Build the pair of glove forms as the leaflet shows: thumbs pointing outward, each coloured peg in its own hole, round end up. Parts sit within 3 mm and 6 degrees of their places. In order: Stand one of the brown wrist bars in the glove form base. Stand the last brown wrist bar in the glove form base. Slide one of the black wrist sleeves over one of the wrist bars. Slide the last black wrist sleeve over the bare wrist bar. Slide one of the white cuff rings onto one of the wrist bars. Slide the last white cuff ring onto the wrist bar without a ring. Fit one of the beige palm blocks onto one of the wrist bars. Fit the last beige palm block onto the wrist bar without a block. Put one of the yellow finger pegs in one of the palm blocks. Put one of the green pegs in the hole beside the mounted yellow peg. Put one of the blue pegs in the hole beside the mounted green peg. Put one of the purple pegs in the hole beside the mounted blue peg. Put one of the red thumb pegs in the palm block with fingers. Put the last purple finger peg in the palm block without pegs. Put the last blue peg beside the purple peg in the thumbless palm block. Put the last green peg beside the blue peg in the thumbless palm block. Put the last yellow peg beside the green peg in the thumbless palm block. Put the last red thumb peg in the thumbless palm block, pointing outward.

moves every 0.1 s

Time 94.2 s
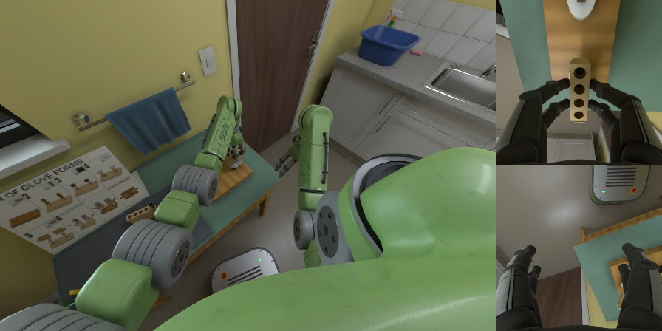C557 R545647343500600500406500465126t518426647i518574647m482574647r482426647e539612271 L480660372501600499436501577025t519521646i518479647m482480647r482521646e462600297

Lt500503500i500497500m500497500r500503500
Lt500508500i500492500m500492500r500508500
Lt500506501r500506501
hold
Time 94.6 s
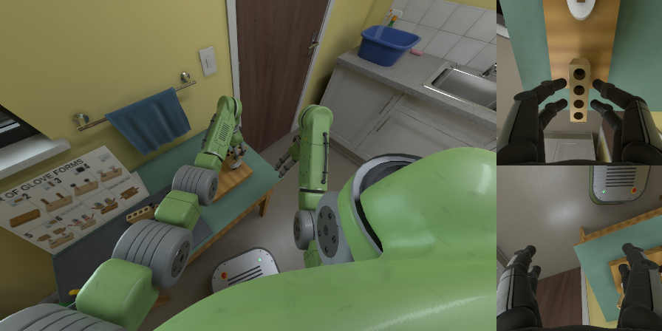C557 R545647343500600500406500465126t518426647i518574647m482574647r482426647e539612271 L480661372501600499436501577038t519527646i518473647m482473646r482527646e462600297

Lt500501500
Lr500501500
hold
L499493498
L499483498
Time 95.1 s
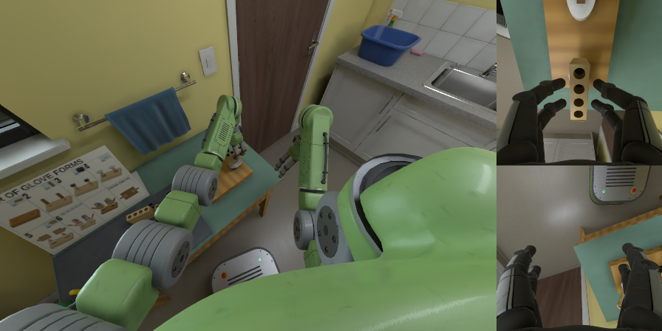C557 R545647343500600500406500465126t518426647i518574647m482574647r482426647e539612271 L480659372501600499436501577041t519528646i518471647m482471646r482528647e462600297

L497478497500499500500
L494479495500497500500
L488485491500493500500
L480492486500487500500
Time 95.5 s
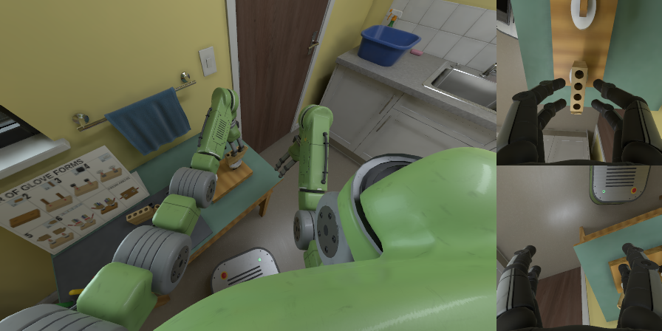C557 R545647343500600500406500465126t518426647i518574647m482574647r482426647e539612271 L476651370501600500430501572041t519528646i518471647m482471646r482528647e461601296

L474498482499483500500
L471501480499482500500
L471502481499481500500
L473503481499480500500
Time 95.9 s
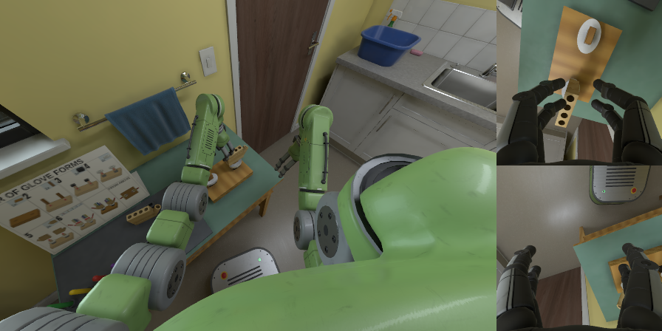C557 R545647343500600500406500465126t518426647i518574647m482574647r482426647e539612271 L466652363501600500415501553041t519528646i518471647m482471646r482528647e455609289

L474503482499480501500
L476504483499480501500
L476504484500480500500
L476504484500481500500
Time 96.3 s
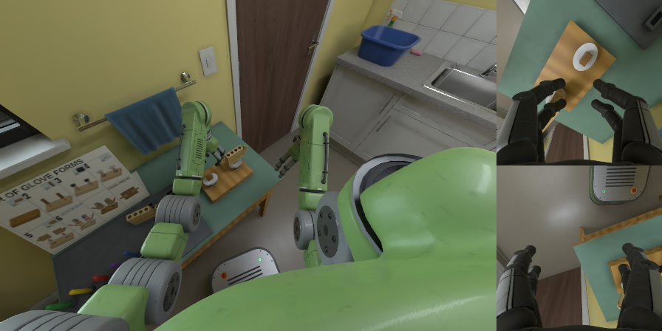C557 R545647343500600500406500465126t518426647i518574647m482574647r482426647e539612271 L454653356501600501403501522041t519528646i518471647m482471646r482528647e450614283

L476504484499481500500
L477504484499481500500
L478505484499481500500
L478504485500480501500
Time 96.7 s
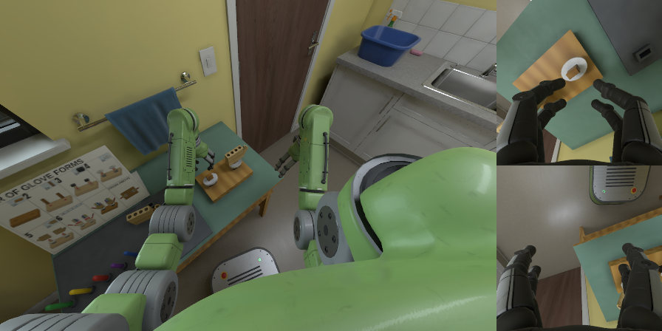C557 R545647343500600500406500465126t518426647i518574647m482574647r482426647e539612271 L446655350501600500400501498041t519528646i518471647m482471646r482528647e446619277

L479504485500480501500
L478504485499481500500
L478504485499481500500
L479504486500481500500
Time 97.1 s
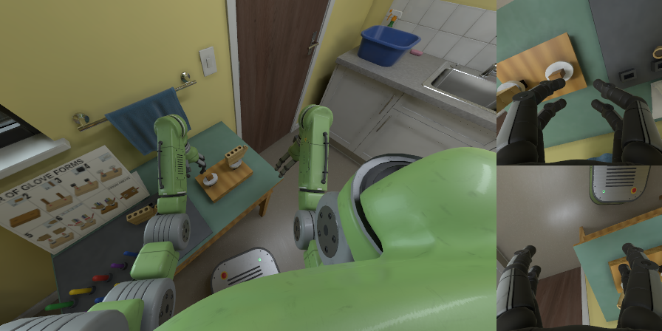C557 R545647343500600500406500465126t518426647i518574647m482574647r482426647e539612271 L437657344501600500405501469041t519528646i518471647m482471646r482528647e442622272

L479504486500481500500
L480504485499481500500
L479504485499481501500
L479505485500480501500
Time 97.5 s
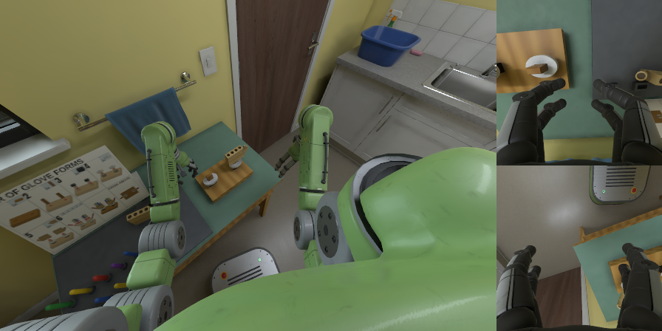C557 R545647343500600500406500465126t518426647i518574647m482574647r482426647e539612271 L428659339501600500418500443041t519528646i518471647m482471646r482528647e439624268

L480504486500480500500
L480504486500481500500
L479504486500481500500
L479505485500481500500
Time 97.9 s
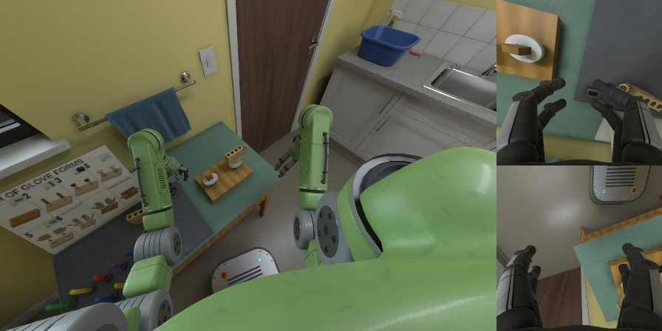C557 R545647343500600500406500465126t518426647i518574647m482574647r482426647e539613271 L418661332501600501441501419041t519528646i518471647m482471646r482528647e436627263

L479505485500481500500
L479505485499481500500
L478504485499480501500
L478504485500480501500
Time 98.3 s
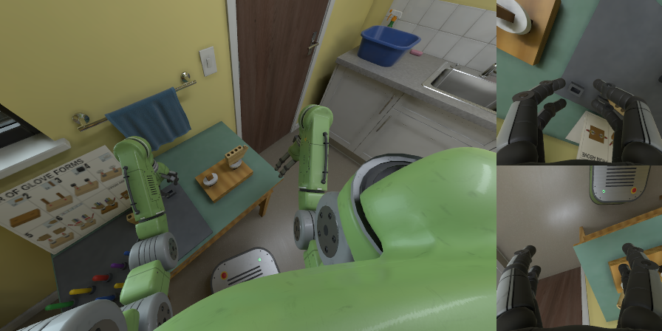C557 R545647343500600500406500465126t518426647i518574647m482574647r482426647e539613272 L409664326500600500467500406041t519528646i518471647m482471646r482528647e434629259

L478505485500481500500
L478505485500481500500
L477505484500481500500
L477506484500481501500
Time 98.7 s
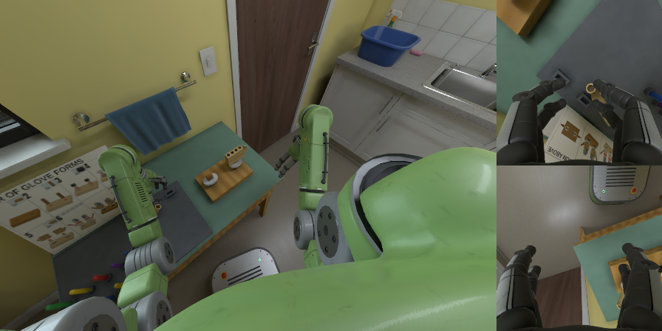C557 R545647343500600500406500465126t518426647i518574647m482574647r482426647e539613272 L399666320501600501495501400041t519528646i518471647m482471646r482528647e431631256

L476506483500481501500
L476506483499481500500
L475506483499480500500
L474506482500480501500
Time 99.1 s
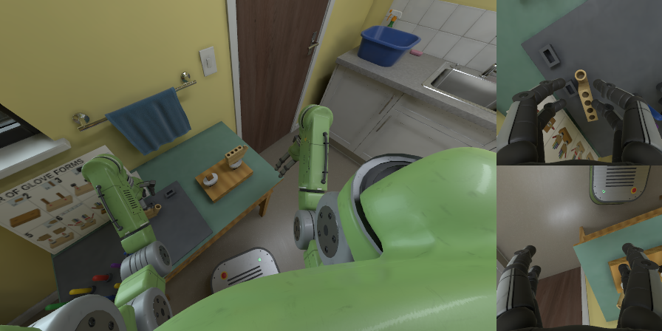C557 R545647343500600500406500465126t518426647i518574647m482574647r482426647e539613272 L388669313500600500524500403041t519528646i518471647m482471646r482528647e428634253

L474507482500482501500
L476507483500484500500
L480507485500487500500
L484506488500490501500
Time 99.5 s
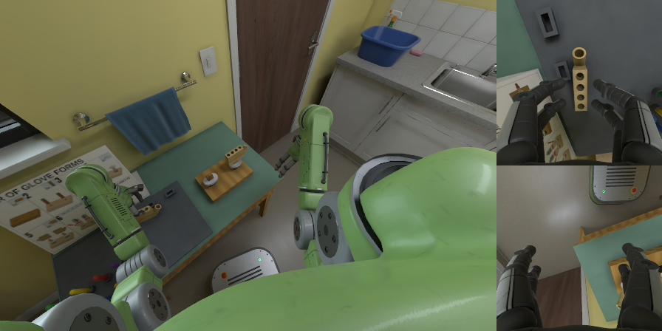C557 R545647343500600500406500465126t518426647i518574647m482574647r482426647e539613272 L379672307500600500543500410041t519528646i518471647m482471646r482528647e425636251

L490505493500494501500
L496502497500497500500
L500500499
hold
hold
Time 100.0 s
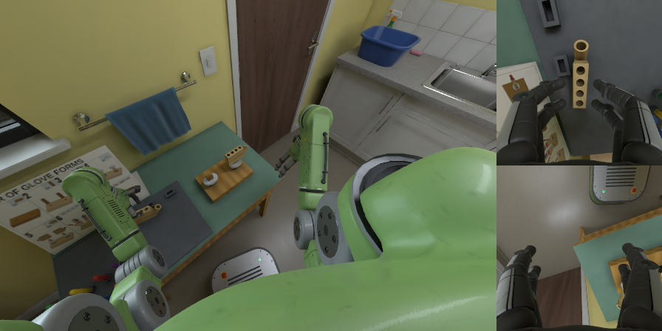C557 R545647343500600500406500465126t518426647i518574647m482574647r482426647e539613272 L376673306500600500549500413041t519528646i518471647m482471646r482528647e424637251

hold
Le505483495
L502499499
hold
Le505484495
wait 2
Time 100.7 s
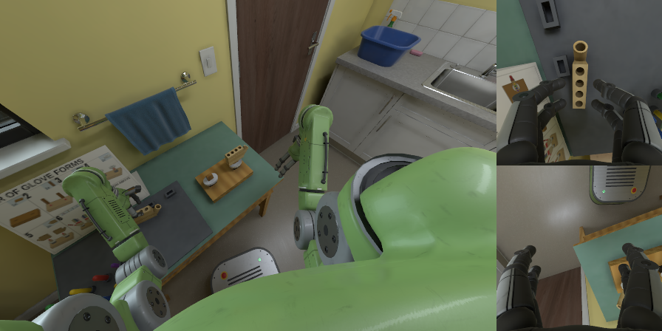C557 R545647343500600500406500465126t518426647i518574647m482574647r482426647e539613272 L377673306500600500549500413041t519528646i518471647m482471646r482528647e424637251

L500505499
L501511499
L501515499
L501516499
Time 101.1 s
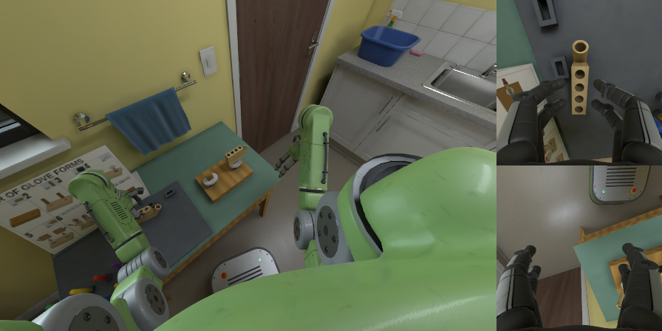C557 R545647343500600500406500465126t518426647i518574647m482574647r482426647e539613272 L377678306500600500549500413041t519528646i518471647m482471646r482528647e425639250

L501515499
L501513499
L500507499
hold
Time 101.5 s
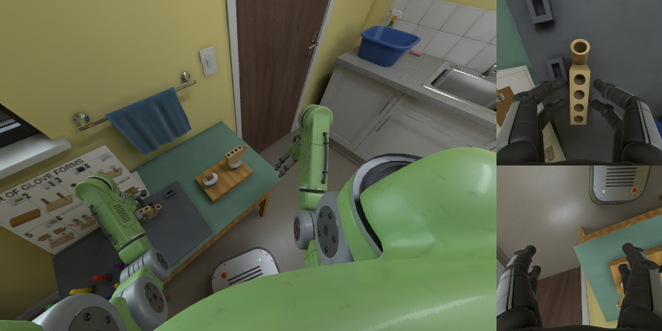C557 R545647343500600500406500465126t518426647i518574647m482574647r482426647e539613272 L377683305500600500549500413041t519528646i518471647m482471646r482528647e425640249

hold
L501499499
Lt500498500i500503500m500502500r500497500
Lt500492500i500509500m500508500r500491500
Lt500494500i500506500m500506500r500495500
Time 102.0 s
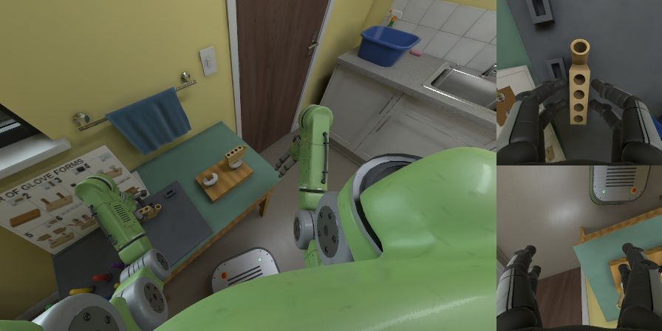C557 R545647343500600500406500465126t518426647i518574647m482574647r482426647e539613272 L377683305500600500549500413031t519523646i518476647m482476646r482523647e426640249

Lt500493498i500511497m500511497r500489497
Lt500499500i500502500m500501500r500498500
Lt500497501m500503501
Lt500493498i500511496m500511497r500488496
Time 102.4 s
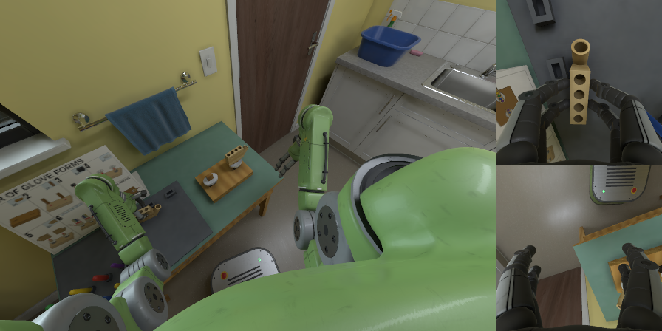C557 R545647343500600500406500465126t518426647i518574647m482574647r482426647e539613272 L377683305500600500549500413025t519520647i518479647m482479647r482520647e426640249

Lt500483493i500526489m500525489r500474489
Lt500477488i500535481m500534481r500465481
Li500534482m500533482r500466482
L500497500m500532483
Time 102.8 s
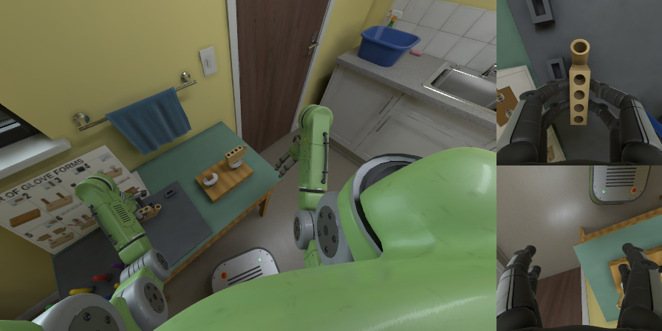C557 R546647343500600500406500465126t518426647i518574647m482574647r482426647e539613272 L377683305500600500549500413020t519518645i518481645m482482645r482518645e426640249

L500490499i500533483r500467483
L501482499500501501500
L504479501500503501500
L508481504500506500500
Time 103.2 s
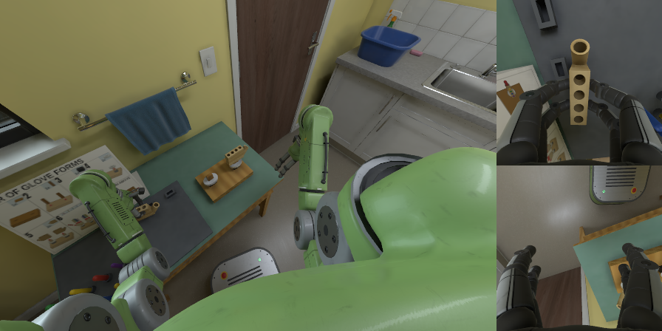C557 R546647343500600500406500465126t518426647i518574647m482574647r482426647e539613272 L378676306499600500546500411020t519518645i518481645m482482645r482518645e425639250

L513485506500511499500
L517488508500515500500
L519491510500517500500
L518491510500518500500
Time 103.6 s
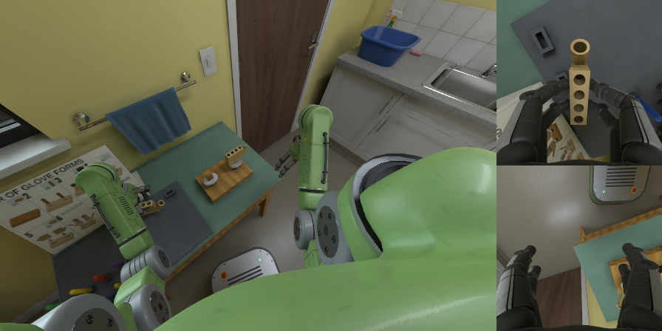C557 R545647343500600500406500465126t518426647i518574647m482574647r482426647e539613272 L385672310499600500525500403020t519518645i518481645m482482645r482518645e427637251

L518491509500519500500
L518492509499519500500
L517492509500519499500
L516493508500519499500
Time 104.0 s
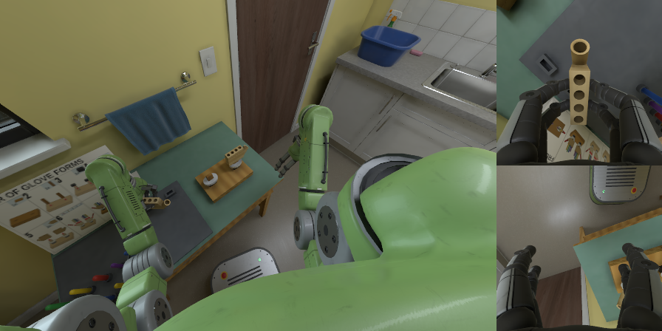C557 R545647343500600500406500465126t518426647i518574647m482574647r482426647e539613272 L392669314500600500500500400020t519518645i518481645m482482645r482518645e429634252

L516493508500519500500
L516493508500519500500
L515493508500518500500
L515494507500518499500
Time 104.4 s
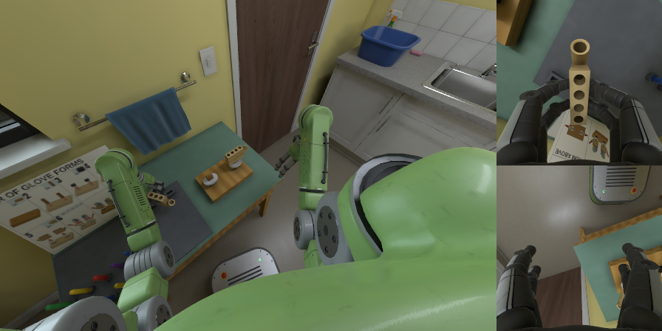C557 R545647343500600500406500465126t518426647i518574647m482574647r482426647e539613272 L399666318499600500469499405020t519518645i518481645m482482645r482518645e431632254

L515494507500519499500
L515493507501519500500
L514494507501519500500
L514494507500519500500
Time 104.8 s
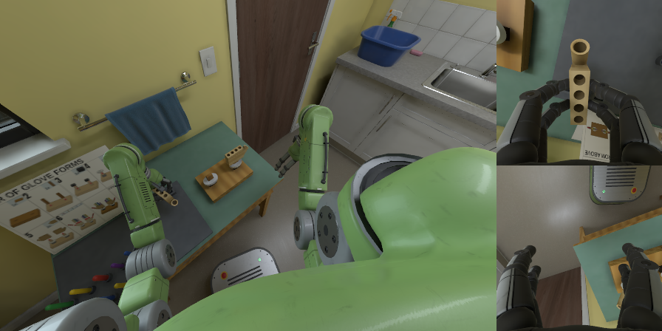C557 R545647343500600500406500465126t518426647i518574647m482574647r482426647e539613272 L405664321500600500444500417020t519518645i518481645m482482645r482518645e433629255

L514494507500518500500
L514494507500518500500
L514494507500519500500
L514494507500519499500
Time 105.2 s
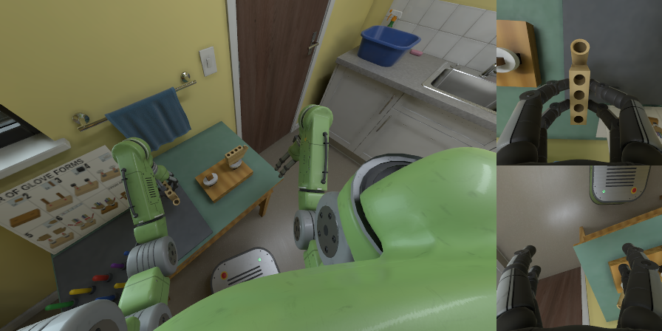C557 R545647343500600500406500465126t518426647i518574647m482574647r482426647e539613271 L411662325500600500423500436020t519518645i518481645m482482645r482518645e435627256

L514494507500519499500
L514494507500519500500
L514494507501518500500
L515494506501518500500
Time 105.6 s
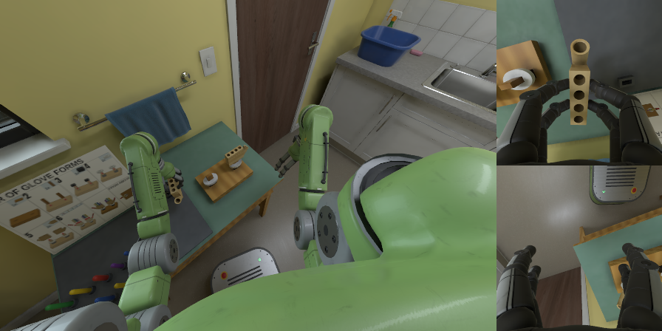C557 R545647343500600500406500465126t518426647i518574647m482574647r482426647e539613271 L417659328500600500408500460020t519518645i518481645m482482645r482518645e436624258

L514494506500519500500
L514494507500519500500
L514494507500518500500
L514494507500518500500
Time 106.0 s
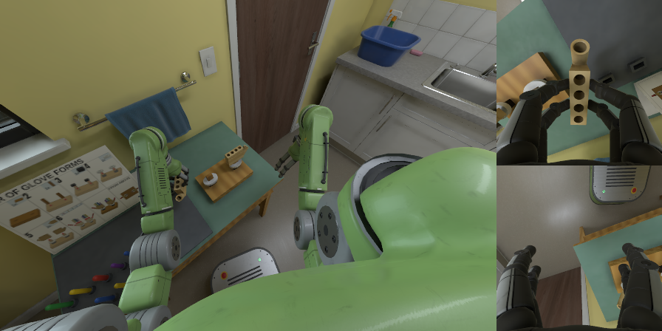C557 R545647343500600500406500465126t518426647i518574647m482574647r482426647e539613271 L423658331500600500401500484020t519518645i518481645m482482645r482518645e438621260

L515494507501519500500
L515494507501519500500
L515494507500519500500
L515494508500519499500
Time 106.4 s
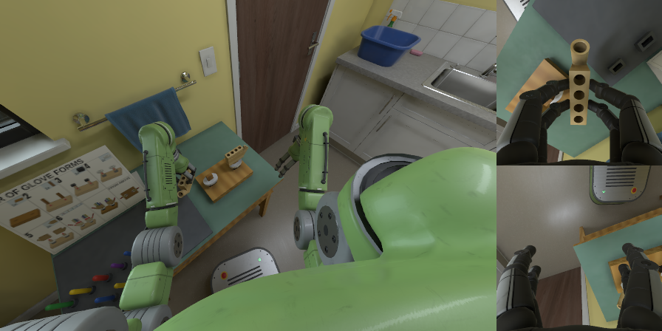C557 R545647343500600500406500465126t518426647i518574647m482574647r482426647e539613271 L430655335500600500401500516020t519518645i518481645m482482645r482518645e440618262

L515494508500519499500
L515494507500518500500
L516494508501518500500
L517494508501518500500
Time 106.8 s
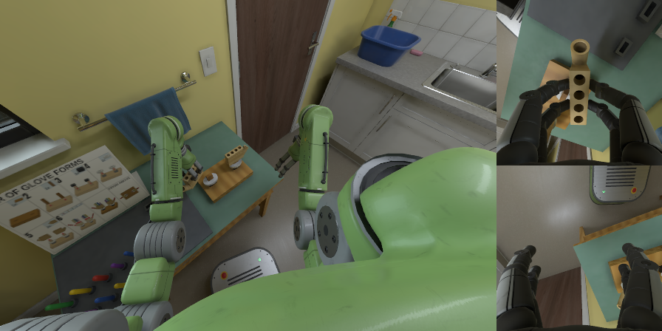C557 R545647343500600500406500465126t518426647i518574647m482574647r482426647e539613271 L437653339500600500409500542020t519518645i518481645m482482645r482518645e442615265

L517494508500518500500
L516494508500518500500
L516495508501517500500
L515496508501515500500
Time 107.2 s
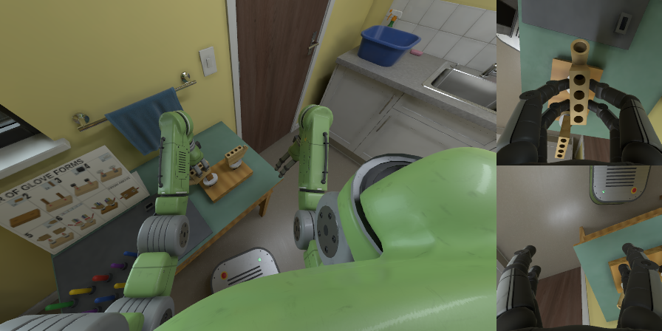C557 R545647343500600500406500465126t518426647i518574647m482574647r482426647e539613271 L444651343500600500423499564020t519518645i518481645m482482645r482518645e445612269

L514497507500514500500
L512498506500512499500
L510503504501509499500
L507506502501506500500
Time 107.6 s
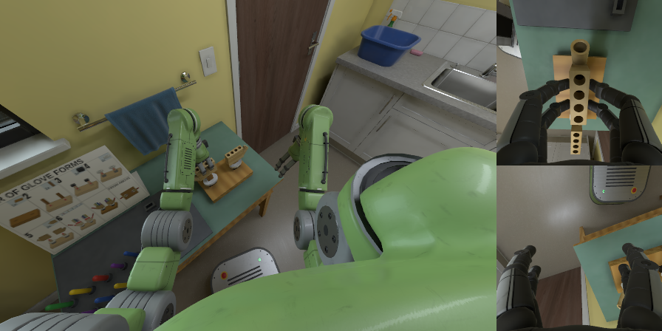C557 R545647343500600500406500465126t518426647i518574647m482574647r482426647e539612271 L449652345500600500434500576020t519518645i518481645m482482645r482518645e447611271

L503505500
hold
hold
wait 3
L499499498
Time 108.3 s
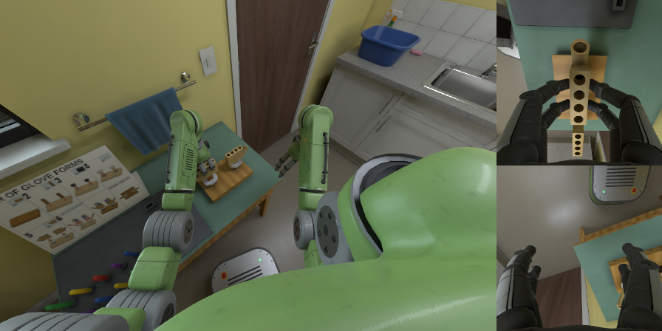C557 R545647343500600500406500465126t518426647i518574647m482574647r482426647e539613271 L449653346500600500435500576020t519518645i518481645m482482645r482518645e447612271

Le499477496
Le499477497
L499499499
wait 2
L500502499
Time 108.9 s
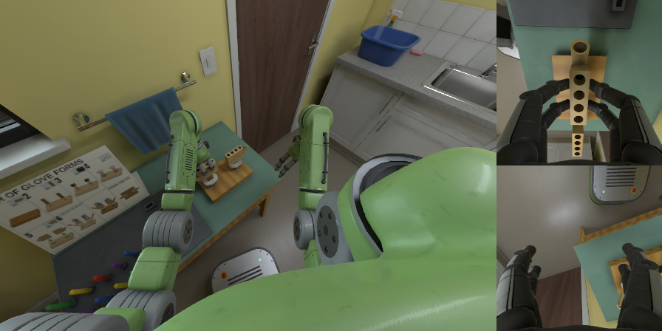C557 R545647343500600500406500465126t518426647i518574647m482574647r482426647e539613271 L449653346500600500435500576020t519518645i518481645m482482645r482518645e447612271

L500504500499500500500
L500506500
L500506499
L500507499
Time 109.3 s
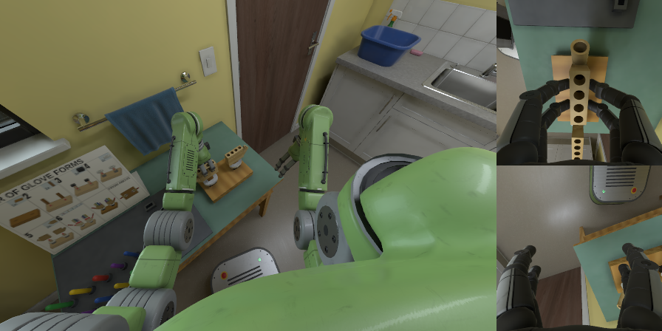C557 R545647343500600500406500465126t518426647i518574647m482574647r482426647e539613271 L449656346500600499435501576020t519518645i518481645m482482645r482518645e447613272

L500507499
L500509498
L499510498
L499507499
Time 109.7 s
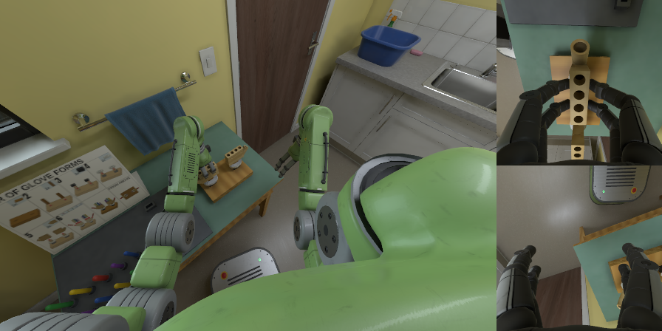C557 R545647343500600500406500465126t518426647i518574647m482574647r482426647e539613271 L449660346500600499435501576020t519518645i518481645m482482645r482518645e447616271

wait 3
L500500498t500489496i500518494m500518493r500482493
Lt500500501i500501500m500501500r500499500
Lt500501500i500499500m500499500r500501500
Lt500501500i500499500m500499500r500501500
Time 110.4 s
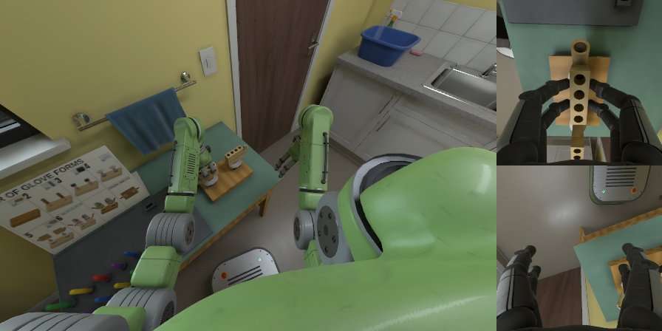C557 R545647343500600500406500465126t518426647i518574647m482574647r482426647e539613272 L449660346500600500435500576024t519520646i518480646m482480646r482520646e447616271

Lt500501499i500499500m500499500r500501500
Lt500502500i500498500m500498500r500502500
Lt500507500i500493500m500493500r500508500
hold
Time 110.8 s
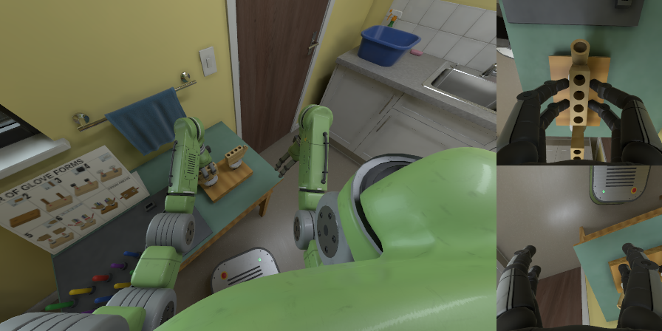C557 R545647343500600500406500465126t518426647i518574647m482574647r482426647e539612271 L449661346500600499435500576030t519523646i518477646m482477646r482523646e447616271

Lt500505501m500495501
hold
hold
hold
L500494499
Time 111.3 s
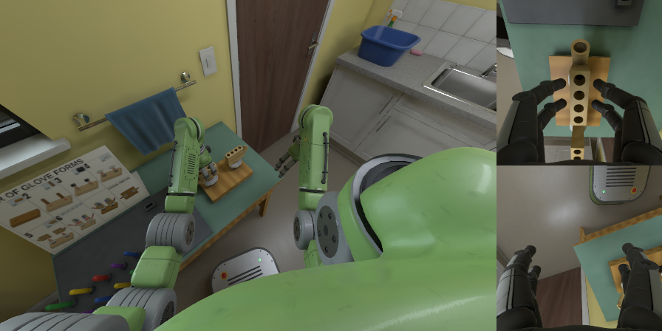C557 R545647343500600500406500465126t518426647i518574647m482574647r482426647e539613271 L449661346500600499435500576040t519528647i518472646m482472647r482529646e447616271

L500484499
L500477499
L499475499
L499481498
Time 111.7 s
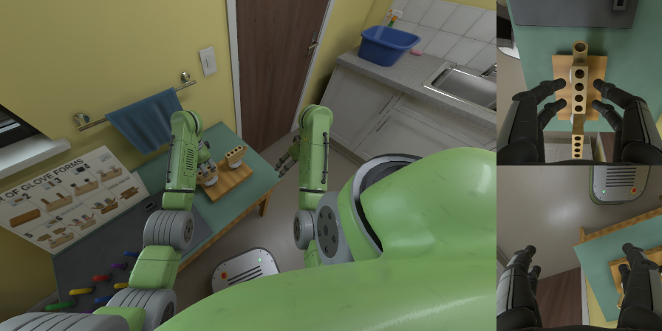C557 R545647343500600500406500465126t518426647i518574647m482574647r482426647e539613271 L449653346500600500435500576040t519528647i518472646m482472647r482529646e447612272

hold
L500498499
hold
hold
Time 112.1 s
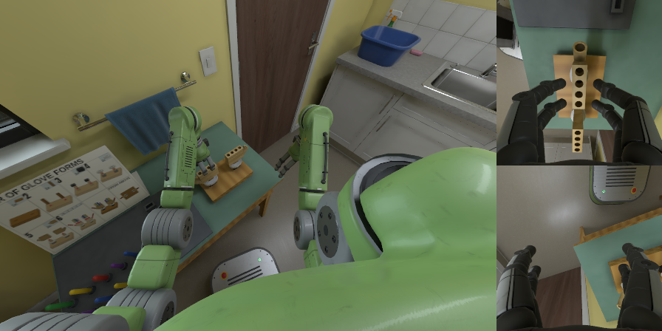C557 R545647343500600500406500465126t518426647i518574647m482574647r482426647e539613271 L449651346500600499435500576040t519528647i518472646m482472647r482529646e447610272

B500497496
B500487485
B499473470
B498460456
